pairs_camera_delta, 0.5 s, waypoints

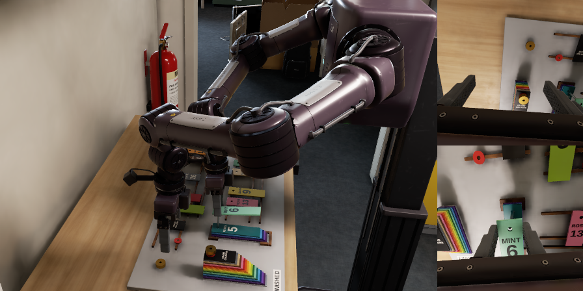R 0 176 1254, 6 91 40, 12 -41 91, 39. L -112 198 1042, -3 86 50, 12 -50 86, 110. Base. Camera 1632, 3 -86 -50

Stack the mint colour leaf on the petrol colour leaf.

R: position x=-1 y=+2 z=+2 grip=-6 | L: position x=+0 y=+0 z=+0 | base forward=+0 left=+0 turn_left=+0.0
